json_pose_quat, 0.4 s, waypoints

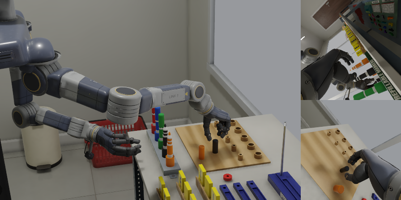R 641 -328 70, 0 0 -100, 99 11 0, 35, tips 15 22 124, 24 71 125, 6 72 126, -10 40 66, -21 40 59. L 361 -266 75, 93 -35 -5, 35 94 0, 33, tips 15 -23 124, 24 -70 125, 6 -71 125, -10 -40 66, -21 -39 59. Base. Camera -191 -1640 905, 37 83 -41, 91 -42 -4
{"right": {"position": [0.641, -0.328, 0.070], "rotation": [0.000, -0.667, -0.745, 0.001], "gripper": 0.035, "thumb": [0.015, 0.022, 0.124], "index": [0.024, 0.071, 0.125], "middle": [0.006, 0.072, 0.126], "ring": [-0.010, 0.040, 0.066], "little": [-0.021, 0.040, 0.059]}, "left": {"position": [0.361, -0.266, 0.075], "rotation": [0.677, 0.129, 0.714, -0.123], "gripper": 0.033, "thumb": [0.015, -0.023, 0.124], "index": [0.024, -0.070, 0.125], "middle": [0.006, -0.071, 0.125], "ring": [-0.010, -0.040, 0.066], "little": [-0.021, -0.039, 0.059]}, "base": [0.000, 0.000, 0.000]}

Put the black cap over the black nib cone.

{"right": {"position": [0.641, -0.328, 0.065], "rotation": [-0.002, -0.667, -0.745, 0.000], "gripper": 0.027, "thumb": [0.015, 0.027, 0.124], "index": [0.023, 0.065, 0.125], "middle": [0.006, 0.066, 0.126], "little": [-0.022, 0.040, 0.059]}, "left": {"index": [0.024, -0.071, 0.125], "little": [-0.021, -0.039, 0.060]}}
